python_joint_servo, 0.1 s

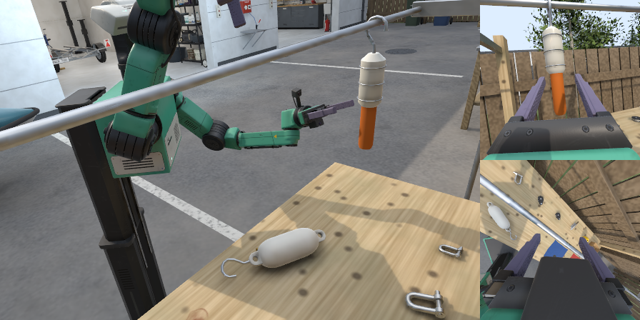R joints 154 -11 77 52 41 112 116, 334 -414 1527, 20 -42 -89, -19 -90 39, 80. L joints 35 10 -31 72 -36 35 -112, 612 -37 1232, 48 -78 40, -85 -53 -2, 61. Torso joints 846. Camera 332 -897 1544, -2 89 -46, 100 -3 -9
right.servo_j([2.695, -0.200, 1.343, 0.914, 0.712, 1.947, 2.033])
right.gripper.move(0.080)
left.servo_j([0.605, 0.167, -0.536, 1.256, -0.628, 0.609, -1.952])
left.gripper.move(0.061)
torso.move(0.846)

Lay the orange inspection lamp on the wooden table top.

left.servo_j([0.598, 0.154, -0.519, 1.261, -0.619, 0.596, -1.957])
